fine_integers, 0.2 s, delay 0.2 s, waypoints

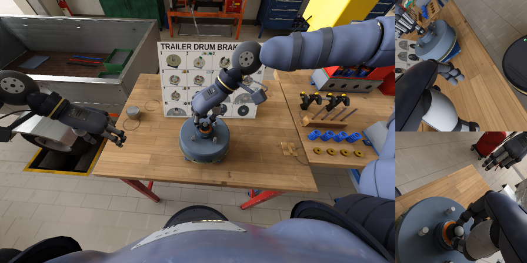R 403 -69 1006, -1 -1 -100, -19 98 -1, 8, tips 12 30 124, 17 62 125, 6 43 67, -10 40 59, -21 40 53. L 390 250 987, 0 0 -100, 17 99 0, 75, tips 15 -2 124, 24 -92 125, 6 -92 125, -10 -40 66, -21 -39 60. Base. Head -7 56. Camera 121 -9 1393, 55 -7 -83, -13 -99 0
40346,-6876,100648,2938,-31213,98,797,1238,2986,12369,1664,6217,12550,642,4350,6679,-970,3974,5888,-2126,3996,5335,38974,24962,98720,-2671,-31302,17,7523,1487,-159,12436,2392,-9177,12528,644,-9188,12536,-991,-3979,6594,-2149,-3869,5967,0,0,0,-1262,9785

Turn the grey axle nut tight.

40107,-6902,100543,-1850,-31391,-19,0,2034,5856,11283,2046,3339,11163,640,4348,6460,-973,4082,5675,-2096,4005,5212,38976,24967,98740,-2675,-31311,8,7497,1482,-125,12389,2403,-9193,12524,621,-9226,12526,-997,-3991,6548,-2113,-3915,5929,-12,2,-4,-1246,9784
